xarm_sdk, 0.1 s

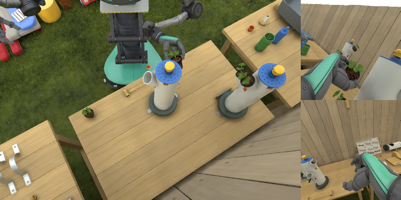R 447 -380 518, 12 78 -62, 98 0 18, 42, tips 15 8 125, 15 85 125, 6 44 74, -10 40 66, -22 39 60. L 453 265 322, 96 16 -21, 8 -93 -36, 33, tips 15 -14 124, 15 -79 125, 6 -46 63, -10 -43 56, -22 -42 51. Base. Camera 938 129 1138, -32 1 -95, 3 100 0
right.set_servo_cartesian([447.2, -380.2, 517.9, 163.3, -49.9, 102.9])
right.set_gripper_position(367)
right.move_thumb(15.0, 7.9, 124.6)
right.move_index(14.8, 85.2, 125.2)
right.move_middle(5.9, 43.5, 74.1)
right.move_ring(-10.2, 40.2, 65.7)
right.move_little(-21.7, 38.8, 59.8)
left.set_servo_cartesian([453.3, 264.9, 322.3, -119.9, -65.2, -52.8])
left.set_gripper_position(296)
left.move_thumb(15.0, -13.7, 124.4)
left.move_index(14.8, -78.7, 125.5)
left.move_middle(6.3, -45.5, 62.5)
left.move_ring(-10.4, -42.6, 55.5)
left.move_little(-22.1, -41.7, 50.8)
base.move(0.0, 0.0, 0.0)

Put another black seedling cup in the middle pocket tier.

right.set_servo_cartesian([447.1, -380.5, 517.9, 163.3, -49.9, 103.0])
right.set_gripper_position(366)
right.move_thumb(15.6, 7.8, 124.7)
right.move_index(14.8, 85.7, 125.1)
right.move_middle(5.7, 43.7, 73.5)
right.move_ring(-10.2, 40.1, 65.7)
right.move_little(-21.4, 38.8, 59.8)
left.set_servo_cartesian([445.1, 204.9, 330.2, -108.2, -64.7, -67.9])
left.set_gripper_position(159)
left.move_thumb(16.0, -29.0, 122.5)
left.move_index(16.2, -63.9, 123.6)
left.move_middle(6.3, -45.6, 62.6)
left.move_ring(-10.6, -42.8, 55.2)
left.move_little(-21.4, -40.8, 51.5)
